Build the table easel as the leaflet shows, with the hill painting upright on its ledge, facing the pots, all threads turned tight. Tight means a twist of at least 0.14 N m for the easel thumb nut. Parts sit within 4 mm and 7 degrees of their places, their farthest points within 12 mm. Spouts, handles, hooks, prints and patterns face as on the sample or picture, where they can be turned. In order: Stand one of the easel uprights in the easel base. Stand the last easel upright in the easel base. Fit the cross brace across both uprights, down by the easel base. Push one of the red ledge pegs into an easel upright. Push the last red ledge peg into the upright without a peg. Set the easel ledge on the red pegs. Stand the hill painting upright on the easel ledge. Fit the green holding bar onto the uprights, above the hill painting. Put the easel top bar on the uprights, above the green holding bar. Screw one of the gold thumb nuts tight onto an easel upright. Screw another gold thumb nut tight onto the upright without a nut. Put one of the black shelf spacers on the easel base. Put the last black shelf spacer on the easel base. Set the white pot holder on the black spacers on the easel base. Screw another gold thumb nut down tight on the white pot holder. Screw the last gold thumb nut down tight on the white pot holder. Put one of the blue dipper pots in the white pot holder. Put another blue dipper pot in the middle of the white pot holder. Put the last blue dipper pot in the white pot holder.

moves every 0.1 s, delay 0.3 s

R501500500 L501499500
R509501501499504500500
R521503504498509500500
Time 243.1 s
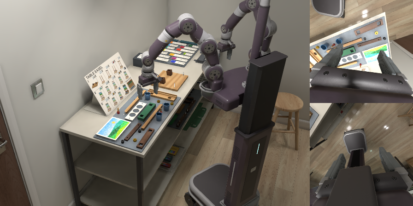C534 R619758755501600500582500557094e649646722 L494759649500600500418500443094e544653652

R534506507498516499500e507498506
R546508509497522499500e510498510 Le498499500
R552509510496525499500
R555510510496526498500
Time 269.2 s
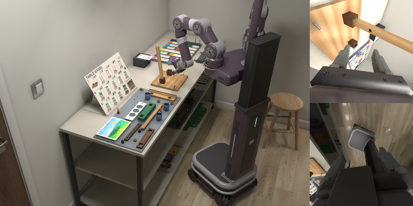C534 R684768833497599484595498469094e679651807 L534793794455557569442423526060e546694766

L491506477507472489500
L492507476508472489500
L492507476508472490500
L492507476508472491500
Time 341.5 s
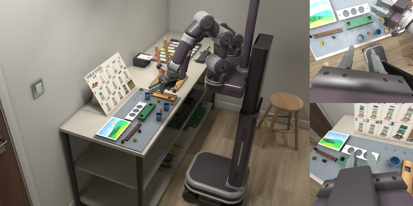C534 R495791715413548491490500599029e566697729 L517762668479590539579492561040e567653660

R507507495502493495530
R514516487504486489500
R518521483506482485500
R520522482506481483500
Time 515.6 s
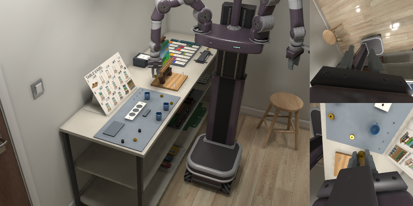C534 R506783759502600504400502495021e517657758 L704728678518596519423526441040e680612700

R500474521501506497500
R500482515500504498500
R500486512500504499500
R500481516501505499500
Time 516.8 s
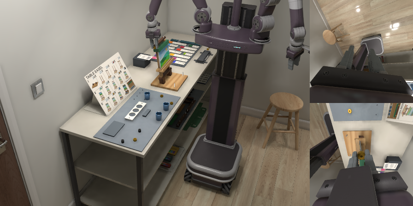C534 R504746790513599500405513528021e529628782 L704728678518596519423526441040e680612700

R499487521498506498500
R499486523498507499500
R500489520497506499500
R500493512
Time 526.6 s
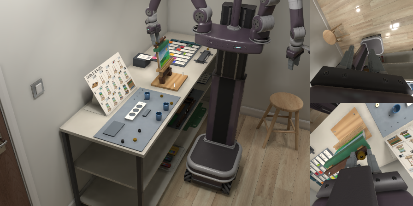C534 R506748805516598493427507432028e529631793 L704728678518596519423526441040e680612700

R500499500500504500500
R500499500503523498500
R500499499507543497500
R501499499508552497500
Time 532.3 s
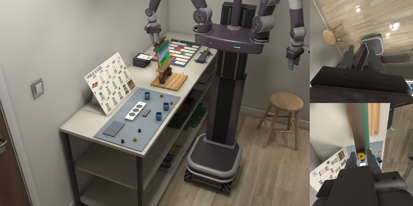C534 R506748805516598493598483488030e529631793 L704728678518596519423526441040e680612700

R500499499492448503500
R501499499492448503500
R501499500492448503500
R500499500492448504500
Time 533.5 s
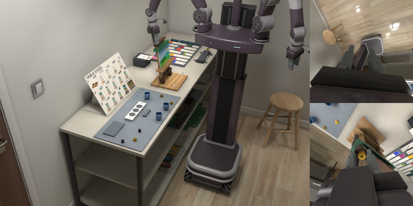C534 R506748805516598493440515578030e529631793 L704728678518596519423526441040e680612700

R501500500492448504500
R501499500492448504500
R500499500492448504500
R500499499492448504500
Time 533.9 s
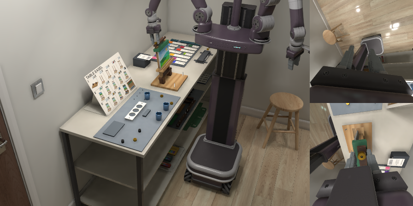C534 R506748805516598493402517512030e529631793 L704728678518596519423526441040e680612700

R500499499492451504500
R501499500495470502500
R501500500498489501500
R500500500500498500500
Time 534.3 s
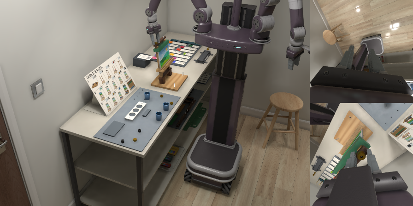C534 R506748805516598493421509440030e529631793 L704728678518596519423526441040e680612700

R500499500500500500482
hold
hold
hold
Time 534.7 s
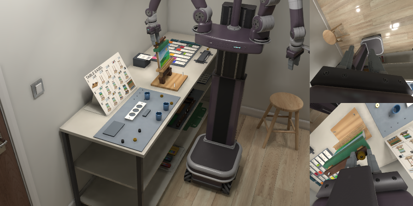C534 R506748805516598493427507432020e529631793 L704728678518596519423526441040e680612700

R501499499501504500500
R501499499504523498490
R501499500507543497500
R501499500508552496500
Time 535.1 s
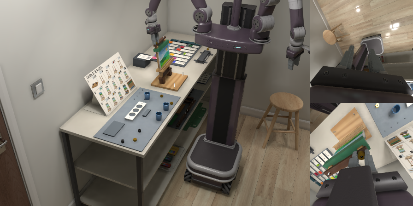C534 R506748805516598493427507432020e529631793 L704728678518596519423526441040e680612700

R501499500508554496500
R500499499508554496500
R501499499509555496500
R501499499508554496500
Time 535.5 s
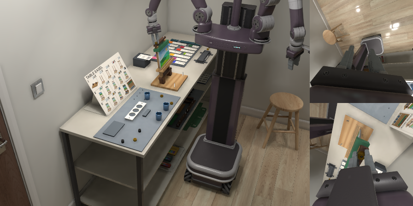C534 R506748805516598493401516499019e529631793 L704728678518596519423526441040e680612700

R501499499508554496500
R500499500508555496500
R501499500508555496500
R501499499508554496500
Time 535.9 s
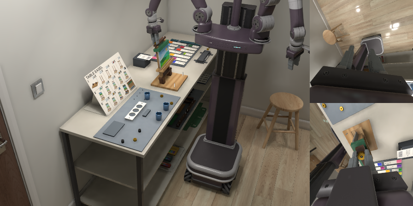C534 R506748805516598493432516572019e529631793 L704728678518596519423526441040e680612700

R501499499508554496500
R501499499508554496500
R501499499508555496500
R501499499508554496500
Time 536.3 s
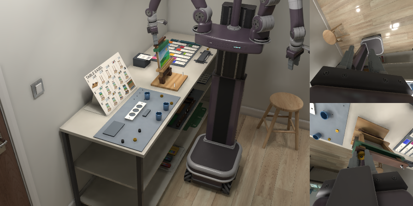C534 R506748805516598493507506600019e529631793 L704728678518596519423526441040e680612700

R501499499508554497500
R500499499508554497500
R500499499508554497500
R500499499508555497500
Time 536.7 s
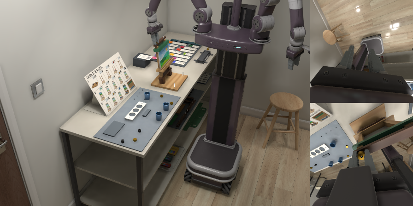C534 R506748805516598494577492564019e529631793 L704728678518596519423526441040e680612700

R500499499508555497500
R500499500508555497500
R501499500508554497500
R501499499508554496500
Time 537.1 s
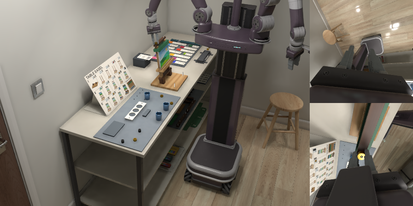C534 R506748805516598493598483487019e529632793 L704728678518596519423526441040e680612700

R501499499508554496500
R501499499508554496500
R501499499508552496500
R501499499507541497500
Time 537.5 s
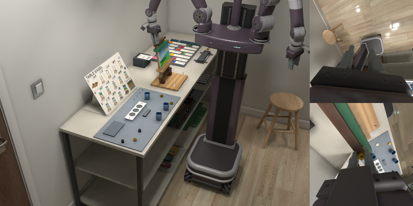C534 R506748805516598493557485419019e529632793 L704728678518596519423526441040e680612700

R501499499504528498500
R501499500502515499500
hold
hold
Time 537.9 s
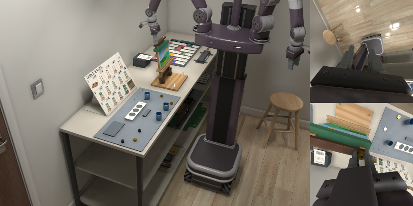C534 R506748805516598493499493400019e529632793 L704728678518596519423526441040e680612700

hold
R500499499500500500512
hold
hold
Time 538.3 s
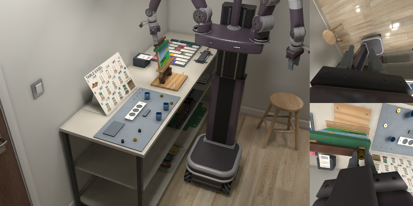C534 R506748805516598493495494400019e530632793 L704728678518596519423526441040e680612700

hold
R501500500498488501500
R501500500495467502500
R501499500493453503500
R500499500492449504500
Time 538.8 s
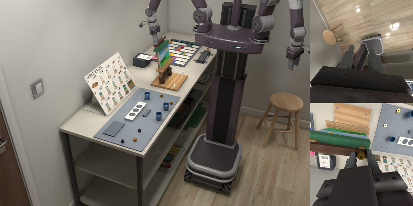C534 R506748805516598493496494400031e529632793 L704728678518596519423526441040e680612700

R500499499491449504500
R501499499492448503500
R501499500492448504500
R501500500492448504500
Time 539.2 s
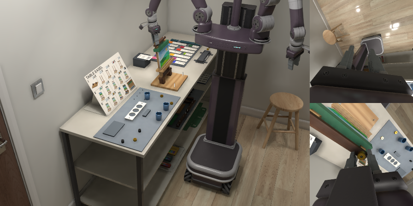C534 R506748805516599493560485421031e529632793 L704728678518596519423526441040e680612700

R501500500492448503500
R500499500492448503500
R500499500492448504500
R501500499492448504500
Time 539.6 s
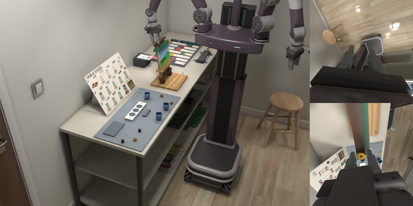C534 R506748805516599493596483478031e530631793 L704728678518596519423526441040e680612700

R501500499492448503500
R500499500492448503500
R500499500491448503500
R501499500492448504500
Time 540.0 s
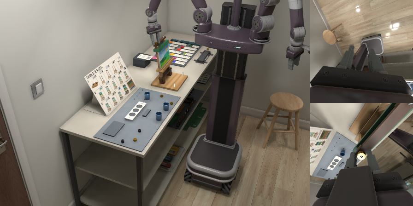C534 R506748805516599494578492562031e529632793 L704728678518596519423526441040e680612700

R501499500492448504500
R501499500492449503500
R500499500492449503500
R500500499492448504500
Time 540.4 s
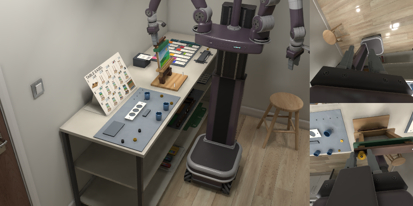C534 R506748805516599493512505599031e529631793 L704728678518596519423526441040e680612700

R500500499492448504500
R501499500492448504500
R501499500492448504500
R501499500492448504500
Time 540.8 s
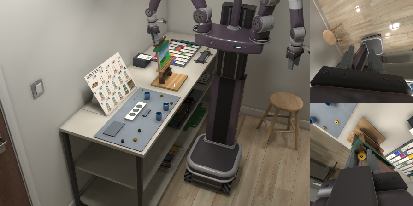C534 R506748805516598493440515579031e529632793 L704728678518596519423526441040e680612700

R500499500492447504500
R500499500492448504500
R500500499492448503500
R501500499492448503500
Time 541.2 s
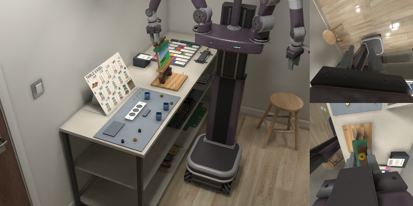C534 R506748805516598493402517512031e529631793 L704728678518596519423526441040e680612700

R501499500494460503500
R500499500497481502500
hold
hold
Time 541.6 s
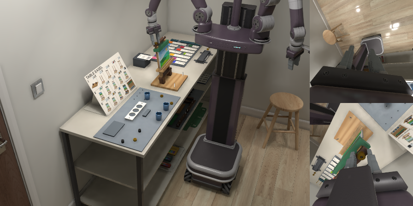C534 R506748805517598493421509440031e529632793 L704728678518596519423526441040e680612700

R501499500500500500481
hold
hold
hold
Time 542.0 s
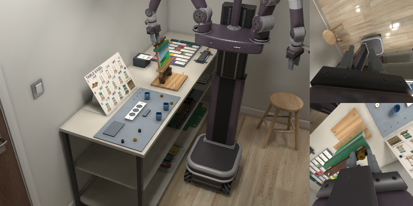C534 R506748805516598493427507432031e529632793 L704728678518596519423526441040e680612700

R501499499502512499500
R501499499505534498500
R501499500508549497490
R500499500508554496500
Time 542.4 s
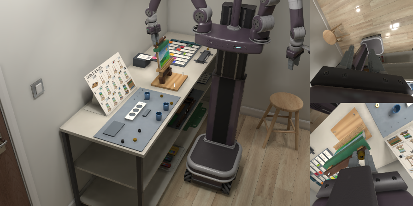C534 R506748805516598493426508434020e529632793 L704728678518596519423526441040e680612700

R500499500508554496500
R500499499508554496500
R501499499508554496500
R501499499508555496500
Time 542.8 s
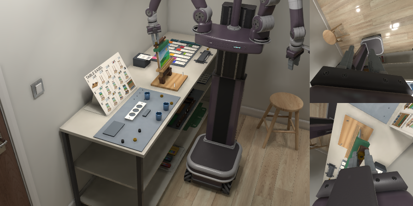C534 R506748805516598493401516499019e529632793 L704728678518596519423526441040e680612700

R501499499508554496500
R501499499508554496500
R501499499508554496500
R501499499508554496500
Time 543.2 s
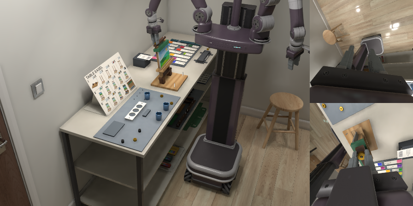C534 R506748805516598493433516572019e529632793 L704728678518596519423526441040e680612700

R501499499508555496500
R501499499508555496500
R501499499508554496500
R500499499508554497500
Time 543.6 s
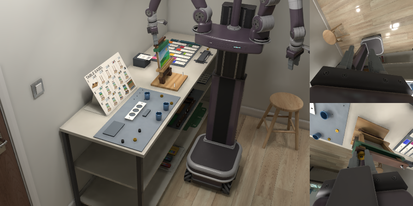C534 R506748805516598494507505600019e529632793 L704728678518596519423526441040e680612700

R500499499508555497500
R500499499508554497500
R501499499508554497500
R501499499508554497500
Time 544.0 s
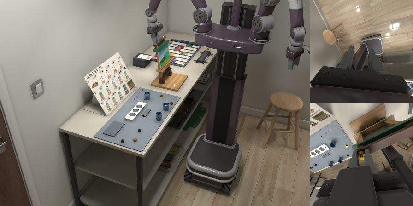C534 R506748805516598494577491564019e529632793 L704728678518596519423526441040e680612700

R500499500508555497500
R500499500508555496500
R500499499508554496500
R501499499508554497500
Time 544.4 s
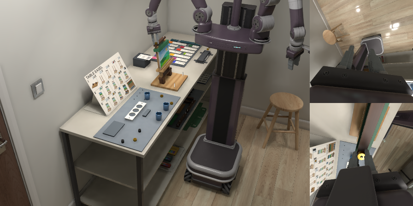C534 R506748805516598494598483487019e529632793 L704728678518596519423526441040e680612700

R501499499509554497500
R501499500509554496500
R500499500507547497500
R500499500505535498500
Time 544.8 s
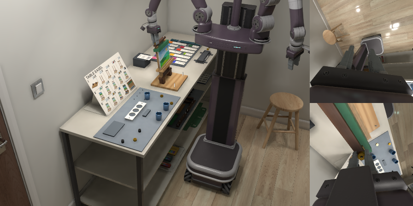C534 R506748805516598493557485419019e529632793 L704728678518596519423526441040e680612700

R501499499503521499500
R501499499501509499500
hold
hold
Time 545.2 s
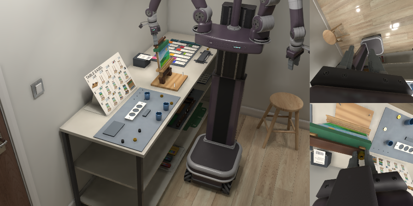C534 R506748805516598493499493400019e529632793 L704728678518596519423526441040e680612700

R500499499500500500512
hold
hold
R501500500
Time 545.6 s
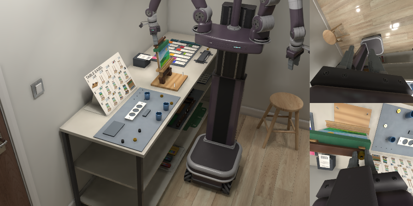C534 R506748805516598493495494400019e529632793 L704728678518596519423526441040e680612700

R501500500499497500500
R501499500496479502500
R500499500493459503500
R501499500492450504500
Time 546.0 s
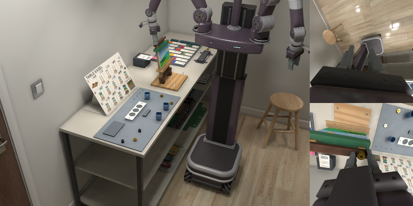C534 R506748805516598493495494400031e529632793 L704728678518596519423526441040e680612700

R501499499492448504500
R501500499492448504500
R500500500492448504500
R500499500492448504500
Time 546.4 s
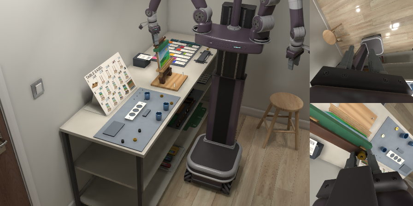C534 R506748805516598493552486416031e530632793 L704728678518596519423526441040e680612700

R501499500492448503500
R501499500492448503500
R500499500492448504500
R500500499492448504500
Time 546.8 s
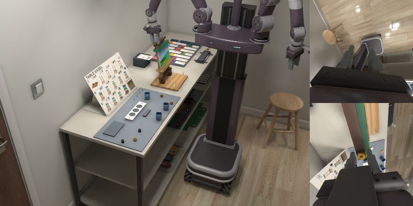C534 R506748805516599493596483478031e529632793 L704728678518596519423526441040e680612700

R501500499492448503500
R501499500492448503500
R501499500492448504500
R501499500492448504500
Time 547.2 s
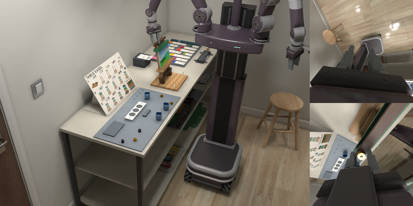C534 R506748805516599493584490554031e529632793 L704728678518596519423526441040e680612700

R501499500492448503500
R500499500492448503500
R500500499492448504500
R500500499492448504500
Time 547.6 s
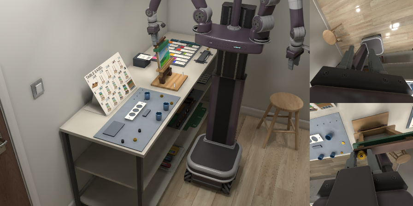C534 R506748805516599493522503597031e529632793 L704728678518596519423526441040e680612700

R501499500492448503500
R501499500492448503500
R501500500492448504500
R501500499492448504500
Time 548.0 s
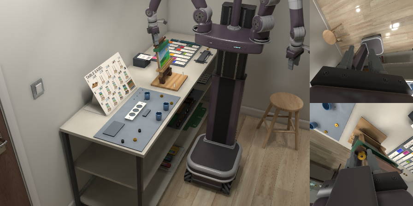C534 R506748805516599493448514584031e529632793 L704728678518596519423526441040e680612700

R500499499492448504500
R500499500492448503500
R501499500492448503500
R501499500492448504500
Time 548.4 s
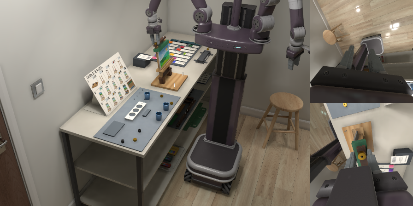C534 R506749805516598493404517521031e529632793 L704728678518596519423526441040e680612700

R500499500492452504500
R500499500495470502500
hold
hold
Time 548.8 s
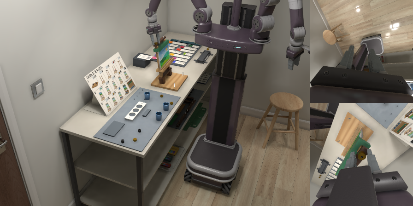C534 R506748805516598493416510446031e529632793 L704728678518596519423526441040e680612700

R501500499500500500481
hold
hold
hold
